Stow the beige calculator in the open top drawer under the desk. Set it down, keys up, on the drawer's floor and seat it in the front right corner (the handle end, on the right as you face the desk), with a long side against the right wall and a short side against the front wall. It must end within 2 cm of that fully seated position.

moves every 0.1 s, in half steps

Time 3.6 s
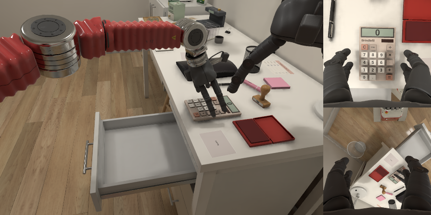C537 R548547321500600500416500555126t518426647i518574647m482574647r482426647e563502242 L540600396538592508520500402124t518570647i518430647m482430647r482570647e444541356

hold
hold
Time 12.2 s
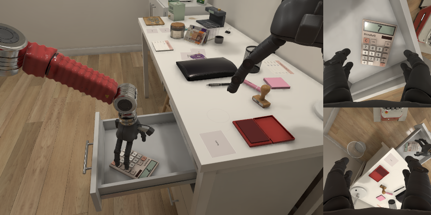C537 R548547321500600500416500555126t518426647i518574647m482574647r482426647e563502242 L473652384500600500462500408124t518570647i518430647m482430646r482570647e403550372

L504534500499530498500e514520498
L502540499499518498500
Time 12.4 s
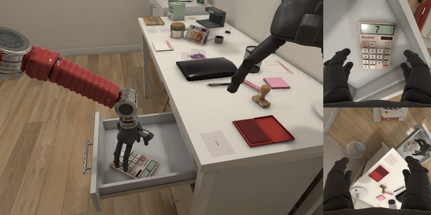C537 R548546321500600500416500555126t518426647i518574647m482574647r482426647e563502242 L473656384500600500452500412124t518570647i518430647m482430646r482570647e405552372

L500542500500508500500
L499536498
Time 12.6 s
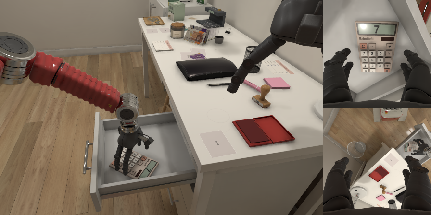C537 R548547321500600500416500555126t518426647i518574647m482574647r482426647e563502242 L473662384500600499450499413124t518570647i518430647m482430646r482570647e406555372

L501522497
L500508500
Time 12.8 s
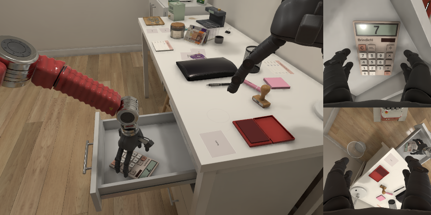C537 R548547321500600500416500555126t518426647i518574647m482574647r482426647e563502242 L473664384500600500451500413124t518570647i518430647m482430646r482570647e407557372

hold
hold
hold
